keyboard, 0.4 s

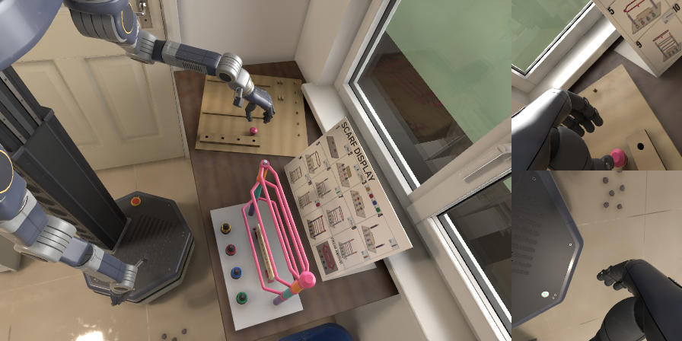R -397 1191 196, -76 58 29, 41 78 -48, 96, tips 15 -12 123, 21 106 124, 4 106 125, -13 107 122, -28 104 102. L 103 798 702, 0 100 0, -100 0 -6, 40, tips 15 -20 124, 21 -74 125, 4 -74 126, -13 -74 121, -27 -77 110. Base. Camera 1656, 10 85 52, 99 -12 0

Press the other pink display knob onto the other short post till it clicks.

L> a6 f42 w16 q1 x1
